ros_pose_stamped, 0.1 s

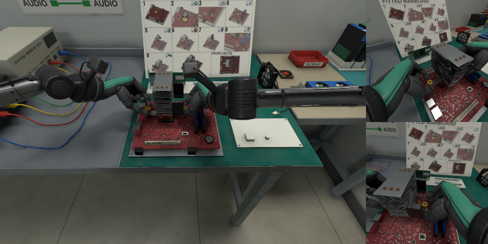R 581 -18 59, 19 54 -82, 97 -22 8, 14, tips 14 25 124, 16 62 126, 7 45 62, -10 43 56, -22 41 51. L 584 94 59, -7 -58 -81, -97 22 -8, 11, tips 16 -28 125, 15 -65 126, 7 -44 69, -10 -41 62, -21 -39 57. Base. Camera 191 -2 402, 70 -2 -72, -2 -100 1
right_pose: {position: {x: 0.5806, y: -0.0184, z: 0.0586}, orientation: {x: -0.737, y: -0.604, z: -0.258, w: 0.156}}
right_gripper: {position: 0.0141}
right_thumb: {thumb_x: 0.0142, thumb_y: 0.0245, thumb_z: 0.1239}
right_index: {index_x: 0.0155, index_y: 0.0623, index_z: 0.1258}
right_middle: {middle_x: 0.0066, middle_y: 0.0449, middle_z: 0.0623}
right_ring: {ring_x: -0.0101, ring_y: 0.0433, ring_z: 0.0557}
right_little: {little_x: -0.0219, little_y: 0.0415, little_z: 0.0510}
left_pose: {position: {x: 0.5840, y: 0.0941, z: 0.0594}, orientation: {x: 0.584, y: -0.751, z: 0.218, w: 0.216}}
left_gripper: {position: 0.0111}
left_thumb: {thumb_x: 0.0156, thumb_y: -0.0280, thumb_z: 0.1246}
left_index: {index_x: 0.0152, index_y: -0.0648, index_z: 0.1255}
left_middle: {middle_x: 0.0068, middle_y: -0.0435, middle_z: 0.0688}
left_ring: {ring_x: -0.0097, ring_y: -0.0411, ring_z: 0.0625}
left_little: {little_x: -0.0211, little_y: -0.0391, little_z: 0.0570}
base: {forward: 0.0000, left: 0.0000, turn_left: 0.000}

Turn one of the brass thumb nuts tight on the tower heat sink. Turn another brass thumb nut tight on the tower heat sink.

right_pose: {position: {x: 0.5782, y: -0.0179, z: 0.0594}, orientation: {x: -0.699, y: -0.648, z: -0.254, w: 0.165}}
right_gripper: {position: 0.0149}
right_thumb: {thumb_x: 0.0150, thumb_y: 0.0236, thumb_z: 0.1240}
right_index: {index_x: 0.0149, index_y: 0.0627, index_z: 0.1257}
right_middle: {middle_x: 0.0065, middle_y: 0.0449, middle_z: 0.0622}
right_ring: {ring_x: -0.0103, ring_y: 0.0436, ring_z: 0.0555}
right_little: {little_x: -0.0213, little_y: 0.0410, little_z: 0.0514}
left_pose: {position: {x: 0.5814, y: 0.0954, z: 0.0566}, orientation: {x: 0.629, y: -0.718, z: 0.225, w: 0.195}}
left_gripper: {position: 0.0108}
left_thumb: {thumb_x: 0.0156, thumb_y: -0.0279, thumb_z: 0.1246}
left_index: {index_x: 0.0150, index_y: -0.0643, index_z: 0.1255}
left_middle: {middle_x: 0.0067, middle_y: -0.0437, middle_z: 0.0709}
left_ring: {ring_x: -0.0097, ring_y: -0.0411, ring_z: 0.0645}
left_little: {little_x: -0.0212, little_y: -0.0391, little_z: 0.0583}
base: {forward: -0.0001, left: 0.0000, turn_left: 0.000}
